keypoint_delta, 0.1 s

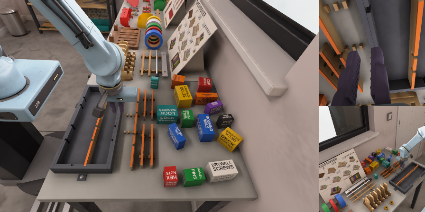R -126 424 380, 0 100 1, -100 0 -2, 15. Base. Camera 510, 4 73 69, 100 -6 0

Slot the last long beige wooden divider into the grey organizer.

R546505501500500500500500500
